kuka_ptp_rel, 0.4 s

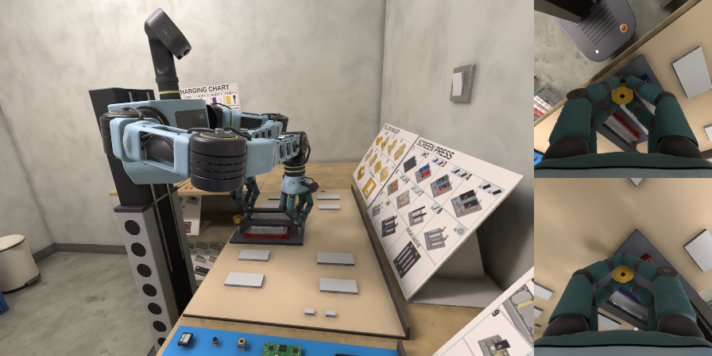R joints 80 27 -91 102 80 -86 -147, 428 -50 76, 0 -1 -100, -73 -68 0, 0, tips 19 -6 130, 19 8 130, -19 8 130, -19 -9 130. L joints 78 28 -98 138 -107 88 164, 238 47 75, 0 -1 -100, 60 80 -1, 6, tips 18 11 132, 19 -12 132, -19 -13 131, -19 11 132. Torso joints 661. Base. Camera 494 -720 410, -21 93 -29, 98 19 -9

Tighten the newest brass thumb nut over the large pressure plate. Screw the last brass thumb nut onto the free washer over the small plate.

R: PTP_REL {A1 -2.12, A2 -0.03, A3 2.36, A4 -0.26, A5 -1.20, A6 -1.62, A7 47.37}
L: PTP_REL {A1 1.12, A2 -0.01, A3 -0.80, A4 0.34, A5 0.12, A6 -0.87, A7 -10.85}
L: GRIP(0.0)
L: SET_thumb({thumb_x 0.0, thumb_y -3.3, thumb_z -0.4})
L: SET_index({index_x 0.0, index_y -0.6, index_z -0.6})
L: SET_middle({middle_x 0.0, middle_y 4.5, middle_z -0.2})
L: SET_ring({ring_x 0.0, ring_y -1.0, ring_z -0.8})
